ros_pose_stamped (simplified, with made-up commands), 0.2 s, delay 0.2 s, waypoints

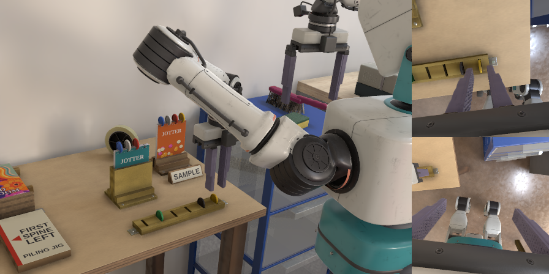R 372 14 295, 0 0 -100, 0 -100 0, 128. L 397 236 68, 0 0 -100, 23 -97 0, 26. Base. Camera -583 712 671, 84 -37 -40, -38 -92 8
right_pose: {position: {x: 0.3721, y: 0.0140, z: 0.2950}, orientation: {x: -1.000, y: 0.000, z: 0.000, w: 0.001}}
right_gripper: {position: 0.1280}
left_pose: {position: {x: 0.3966, y: 0.2365, z: 0.0678}, orientation: {x: 0.993, y: 0.116, z: -0.002, w: 0.002}}
left_gripper: {position: 0.0264}
base: {forward: 0.0000, left: 0.0000, turn_left: 0.000}

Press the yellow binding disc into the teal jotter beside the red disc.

left_pose: {position: {x: 0.3979, y: 0.2368, z: 0.0455}, orientation: {x: 0.993, y: 0.119, z: 0.001, w: 0.002}}
base: {forward: -0.0003, left: 0.0000, turn_left: 0.000}
